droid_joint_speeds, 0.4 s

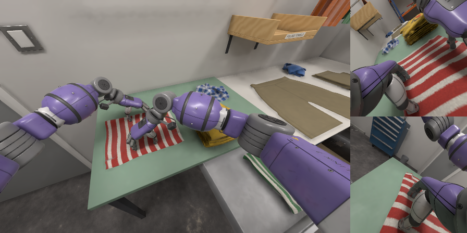R joints 96 11 -78 81 91 -65 -46, 453 127 815, 0 1 -100, -31 95 1, 69, tips 15 5 124, 21 88 126, 4 89 125, -13 89 122. L joints 93 39 -62 64 97 -65 -55, 618 190 815, 1 -1 -100, -38 93 -1, 69, tips 15 -4 124, 21 -88 125, 4 -88 125, -12 -90 122. Torso joints 369. Base. Head 0 45. Camera 184 0 1251, 71 0 -71, 0 -100 0

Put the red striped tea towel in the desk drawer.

[0.00, 0.00, 0.00, 0.00, 0.00, 0.00, 0.00, 0.39, 0.000, 0.014, 0.000, 0.000, -0.012, 0.000, 0.000, -0.014, -0.001, 0.000, -0.010, 0.000, 0.00, 0.00, 0.00, 0.00, 0.00, 0.00, 0.00, 0.39, -0.001, -0.013, -0.001, 0.000, 0.010, 0.000, 0.000, 0.013, -0.001, -0.001, 0.015, 0.000, 0.000, 0.000, 0.000, 0.000, 0.00, 0.00]
